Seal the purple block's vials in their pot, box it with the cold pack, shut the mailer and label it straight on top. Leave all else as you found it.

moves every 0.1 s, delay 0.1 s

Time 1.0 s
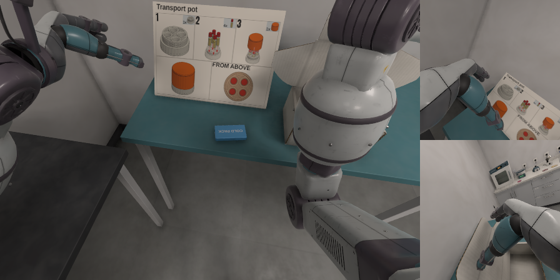C553 R597545361523549584597494477119t521486652i530630654m506630655e572632295 L454553353558550564570511429119t521513652i530370654m506370654e368602248 E488553

hold
R500497500e487499500 L500497500e506504501
R500491500e464495499 L500491500e517510503
R499483500501500500500e447487498 L500483499501500500500e526510504
R499476499e442479497 L500475499e529505505
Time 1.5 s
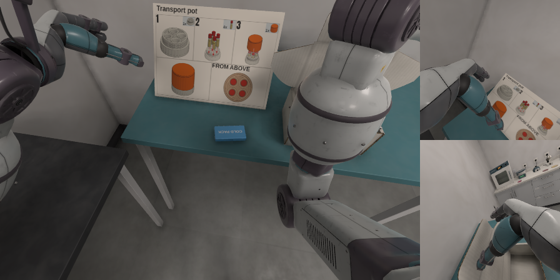C553 R597545362523549584597495477119t521486652i530630654m506630655e560632296 L453552354558550564569511429119t521513652i530370654m506370654e373608250 E488553

R500470498e443470499 L500469499e530498508
R500469499e449466499 L501468499e527493507
R500473500501501500500e460468494 L501473500e522489502
R500477500e469471489 L500476500e518487497
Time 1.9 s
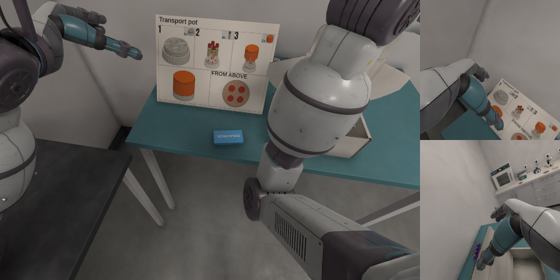C553 R596543365522549584597495477119t521486652i530630654m506630655e543632300 L453550357558549565569511429119t521513652i530370654m506370654e381616256 E488553

R500476499e470469488 L500476500501500500500e517485496
R500476499e471469488 L501475499e517485495
R500478499e473469486 L501477499e517484494
R500477499e472467485 L500478500e519484494
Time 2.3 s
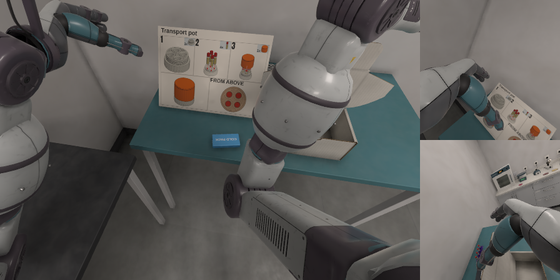C553 R595544370523548585597495476119t521486652i530630654m506630655e529630301 L452551362558549565569512429119t521513652i530370654m506370654e387622260 E488553

R500479500e471466483 L500480500e519485492
R499480500e468464481 L500481500e522486492
R499486501e468466477 L500487500e524489489
R499492502499500500500e470469473 L500494501499500500500e526493485
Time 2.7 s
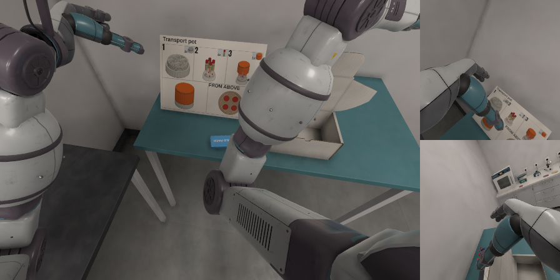C553 R594547377523548585597495476119t521486652i530630654m506630655e515627303 L450554369558549565569512429119t521514652i530370654m506370654e393627264 E488553

R500502502e474480479 L500503502498499500500e524501489
R500505501499500499500e483491488 L500506502e516505496
Le507506501
hold
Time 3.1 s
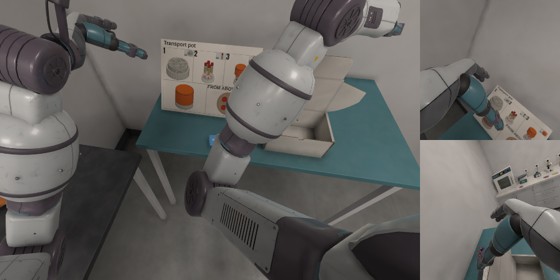C553 R592554383523550584597494477119t521486652i530630654m506630655e504624300 L449561375558550564570510429119t521514652i530370654m506370654e401632265 E488553

hold
hold
E493498
E472491
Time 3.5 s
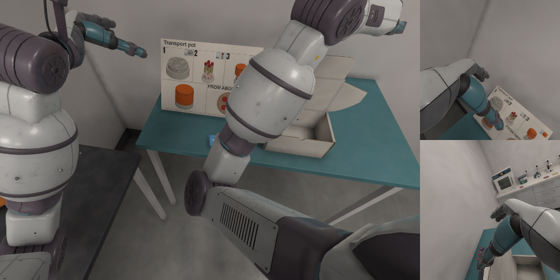C553 R592552383523549584597494477119t521486652i530630654m506630655e504624300 L448560375558550565570511430119t521514652i530370654m506370654e401632265 E488553

E439480
E404468
E378460
E368456
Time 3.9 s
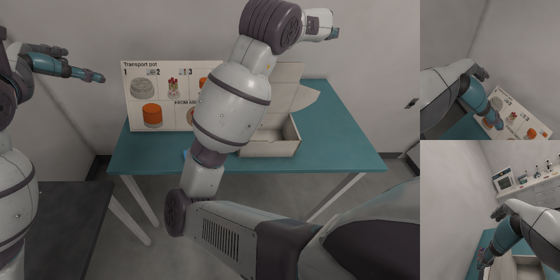C548 R552554399502549587600494501119t521486652i530630654m506630655e487625296 L415561356540550577585511449119t521514652i530370654m506370654e396633238 E474548

E377459
E403468
E440480
hold
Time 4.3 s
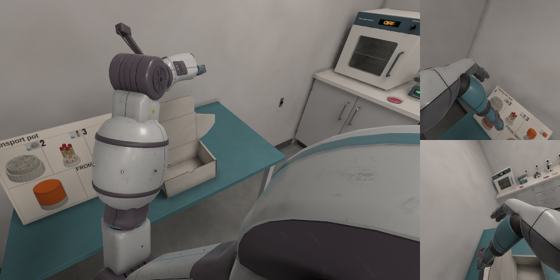C539 R463558399459549577586494550119t521486652i530630654m506630655e457629277 L365565294497550587599511497119t521514652i530370654m506370654e406637182 E444539

hold
hold
hold
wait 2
R498497511499493499500e506503525
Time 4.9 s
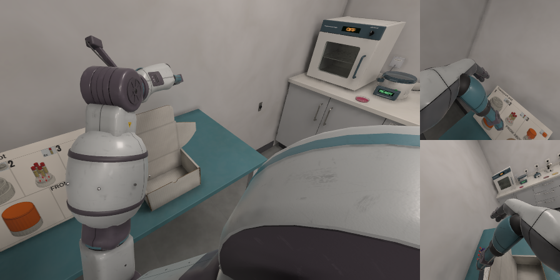C538 R457558397456549575584494553119t521486652i530630654m506630655e455629276 L363565288494550586599511501119t521514652i530370654m506370654e408637178 E442538

R495494523498486497500e515506551
R494491535497479495500e525506576
R493489541497475494500e534502588
R492488547497470493500e535493591
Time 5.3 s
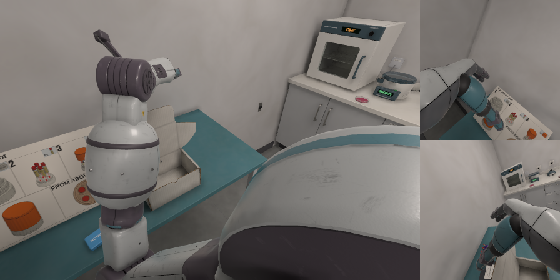C538 R454556404447553566574492566119t521486652i530630654m506630654e460631293 L363565288494550587599511501119t521514652i530370654m506370654e408637178 E442538

R490489552496465492500e527479585
R488490556496462492500e520467577
R487496559496461492500
R486504560496460492500
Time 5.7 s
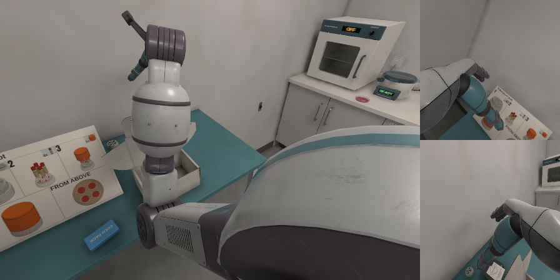C538 R449552423430563535537490592119t521486652i530630654m506630654e471624326 L363565288494550587599511501119t521514652i530370654m506370654e408637178 E442538

R486512560495460492500
R486516557496462493500
R487518552497466494500
R488516544497471495500
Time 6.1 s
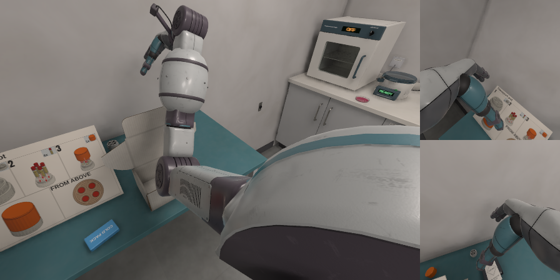C538 R442557444432573491482495598119t521486652i530630654m506630654e481608352 L363565288494550587599511501119t521514652i530370654m506370654e408637178 E442538

R490512533498478496500
R494507521499486498500
R497504509
R499500502501499500500
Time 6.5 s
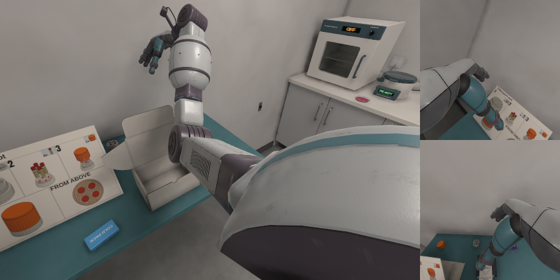C538 R439563458444576467450501587119t521486652i530630654m506630654e489593366 L363565288494550587599511501119t521514652i530370654m506370654e408637178 E442538

hold
hold
hold
hold
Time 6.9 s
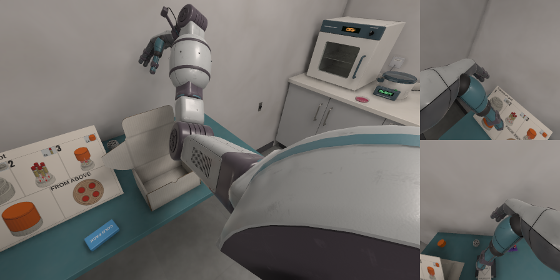C538 R439562458445576467449500586119t521486652i530630654m506630654e489592366 L363565288494550587599511501119t521514652i530370654m506370654e408637178 E442538

hold
B501500496
B504500487
B509499474
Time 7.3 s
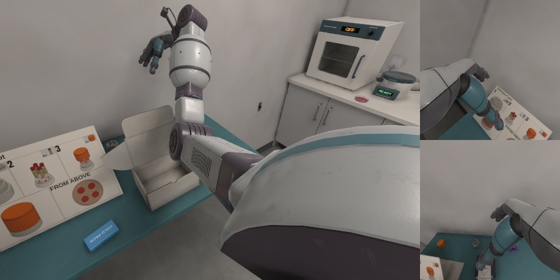C538 R439562458445577467449500586119t521486652i530630654m506630654e489592367 L363565289494550587599511501119t521514652i530370654m506370654e408637178 E442538

B513499462
B517498451
B520498441
B522497433
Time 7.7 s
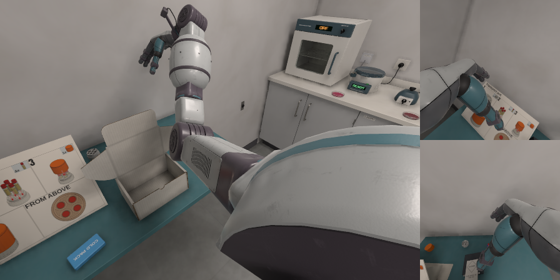C538 R439563458445577467449500586119t521486652i530630654m506630654e487592365 L363565289494550587599511501119t521514652i530370654m506370654e410637175 E442538

B524497426
B526497421
B527497418
B528496416
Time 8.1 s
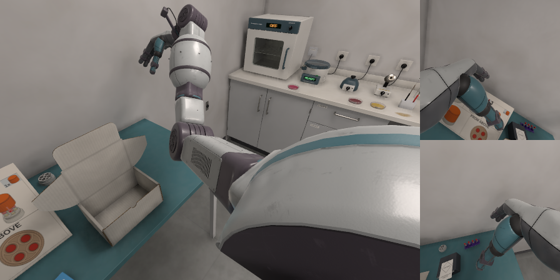C538 R439562458444576467449500586119t521486652i530630654m506630654e486592365 L363565289494550587599511501119t521514652i530370654m506370654e410637174 E442538

L500500500 B528496416
B527496418
B526496422
B524497428
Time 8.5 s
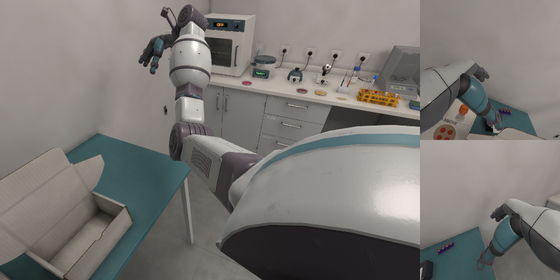C538 R439563458445576467449500586119t521486652i530630654m506630654e486592364 L363565288494550586599511501119t521514652i530370654m506370654e410637174 E442538

B521498435
B518498444
B515498454
B512499465
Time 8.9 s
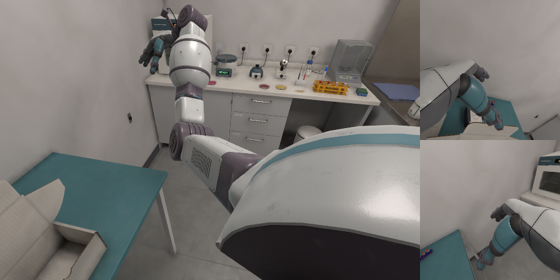C538 R439563458444576467449500586119t521486652i530630654m506630654e487592365 L363565288494550586599511501119t521514652i530370654m506370654e409637175 E442538

B508500477
B504500489
hold
hold
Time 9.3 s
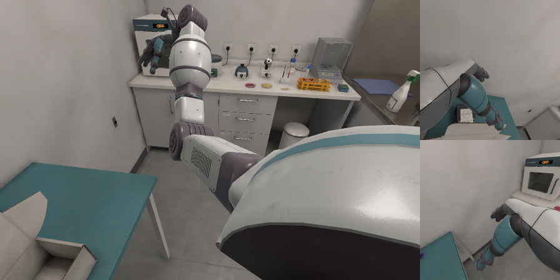C538 R439563458444576467449501586119t521486652i530630654m506630654e489592366 L363565288494550586599511501119t521514652i530370654m506370654e408637177 E442538

hold
hold
hold
hold
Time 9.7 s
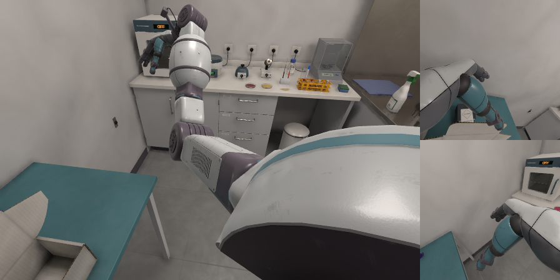C538 R439563458445576467449500586119t521486652i530630654m506630654e489592366 L363565288494550586599511501119t521514652i530370654m506370654e408637178 E442538

hold
hold
hold
hold
E503501
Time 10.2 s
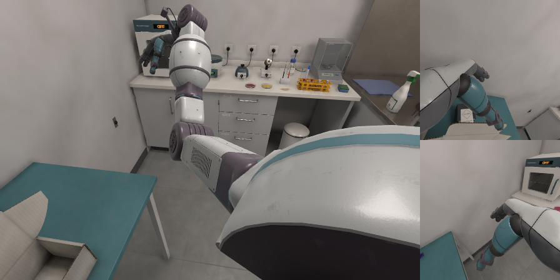C538 R439563458445576467449500586119t521486652i530630654m506630654e489592366 L363565288494550587599511501119t521514652i530370654m506370654e408637178 E442538

E517501
E541502
E570503
E600505
E627506
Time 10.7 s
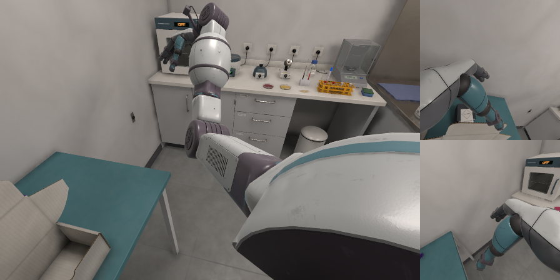C538 R468562465441576474460500592119t521486652i530630654m506630654e506592367 L371565306505550587599511488119t521514652i530370654m506370654e402637190 E449538

E649507
E666507
E675508
E678508
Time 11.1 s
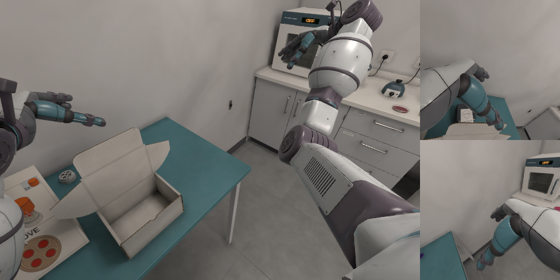C540 R619562438437576515524500597119t521486652i530630654m506630654e590591337 L446564371556550566571511431119t521514652i530370654m506370654e400636260 E487540

E674508
E663508
E646507
E623506
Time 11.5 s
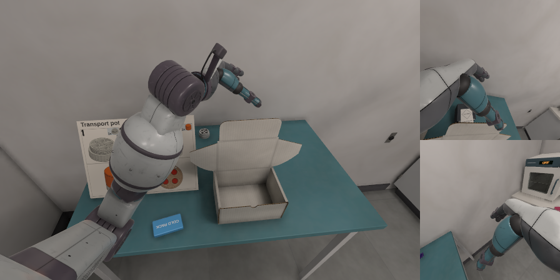C542 R728561313463576553582500557119t521486652i530630654m506630654e641591255 L553563375586550513509511401119t521514652i530370654m506370654e446636321 E527542

E595504
E563503
hold
hold
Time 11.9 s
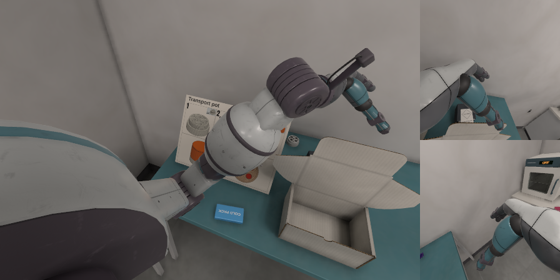C543 R744561225484576563597500524119t521486652i530630654m506630654e641590204 L603563347585550481472511405119t521514652i530370654m506370654e484635335 E549543

hold
hold
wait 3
Lm500501500
Li497500500m500518500
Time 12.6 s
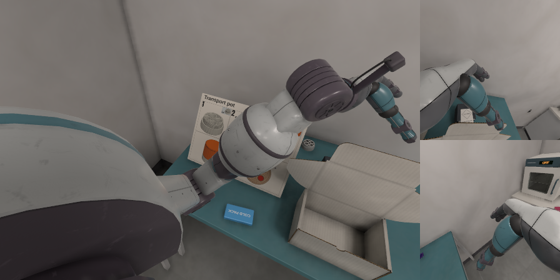C543 R743561213488576563598500519119t521486652i530630654m506630654e639590197 L609563342584550477467511406119t521514652i530370654m506370654e489635336 E552543

Li494500500m500549485
Li493500499m502566457
Li495500499m503552443
Lm503524457
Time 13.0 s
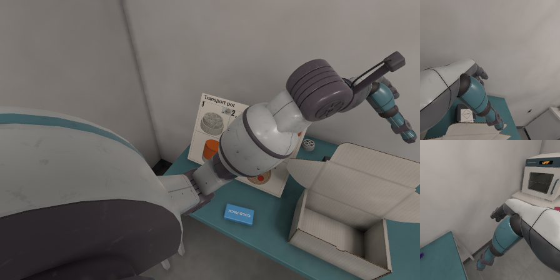C543 R743561213488576563598500519119t521486652i530630654m506630654e639590197 L609563342584550477467511406088t521514652i523371653m507439613e489635336 E552543

hold
Lm500501494
hold
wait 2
Ri499500500m500492500
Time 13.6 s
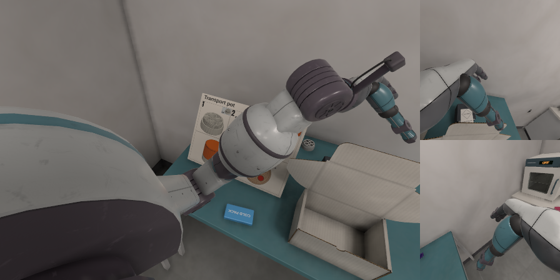C543 R743561213488576563598500519119t521486652i530630654m506630654e639590197 L609563342584550477467511406085t521514652i522371653m508445593e489635336 E552543

Ri496500500m500460493
Ri493500499m501433467
Ri493500499m502440446
Ri497500500m499467453
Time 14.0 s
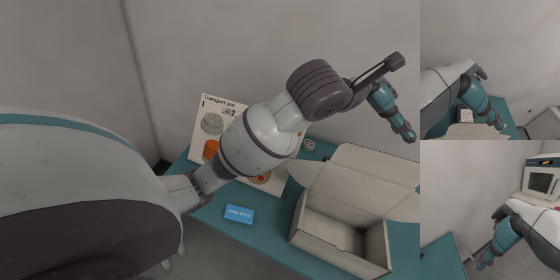C543 R743561213488576563598500519094t521486652i526628654m509573634e639590197 L609563342584550477467511406085t521514652i522371653m508445593e489635336 E552543

Ri497502499m501490473
Ri499500500m501498489
Ri499500500m501500495
hold
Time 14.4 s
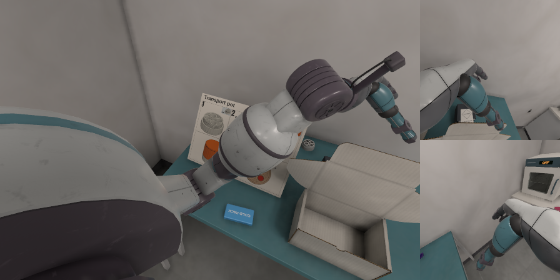C543 R743561213488576563598500519085t521486652i522630653m508554594e639590197 L609563342584550477467511406085t521514652i522371653m508445593e489635336 E552543

hold
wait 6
Rt500502501i500498501 L493500510t500498501i499510502
Rt500506502i499495502 L486500523500501501500t500494501i500512502
Rt500509501i499492501 L476500538500502502500t500491501i500510501
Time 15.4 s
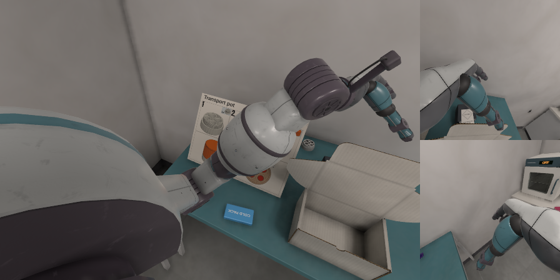C543 R743561213488576563598500519084t522487652i522628653m509554593e639590197 L607563344583550477467511406082t522513652i521377654m508445593e488635337 E552543

Rt500505501i500491501 L470499548500503502500t500489501i500506500
Rt500504500i500496500 L465499555500503502500t500489501
Rt500503500i500502499 L464499557500503502500t500496501i500509501m500500499e456486521
Ri500505498 L464499558500503502500t500507498i500501500m500501500
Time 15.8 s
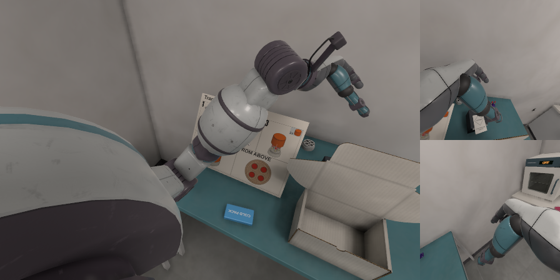C543 R743561213488576563598500519069t522495654i522614657m509554593e639590197 L595563363581553473463510408063t522499654i521385654m508445593e475632344 E552543

Ri500505498 L464500558500502502500t500504499m500500501
Ri500505498 L464500558501502503500t500500499m500500501
Ri500505498 L464499557501502503500t500497500
Rt500502500i500507498 L464499557500503502500t500496500
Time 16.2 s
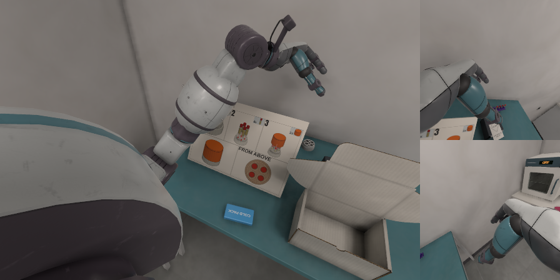C543 R743561213488576563598500519066t522497654i522614657m509554593e639590197 L578563389577556471459509409066t522502654i521386654m508446593e455623353 E552543

Rt500513502i500495501m500500497 L464500558500503502500t500496499
Rt499500500i500507498m500500499 L464500558500502502500t500492501i501510501m500500498
Ri499506497 L464499558501502503500t500499500i500499500m500500499
Rm500500502 L464500557501502503500i500497500e488481513
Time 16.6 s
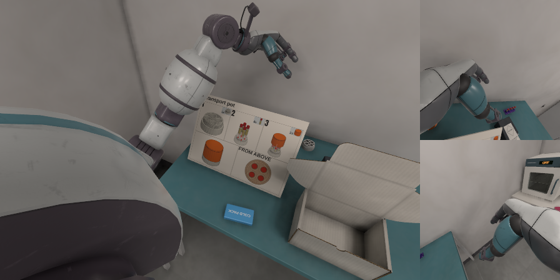C543 R743561213488576563598500519061t522503654i522614657m509554592e639590197 L565563410575558468455508411057t522496654i522391655m508446592e448618356 E552543

Rt500497499i500503498m500500501 L464499557501502502500m500500501
Rt500506500i500497501 L465500557500502502500
Rt500499500i500499500 L465501557500503503500
Rt500498500 L465508556501503503500
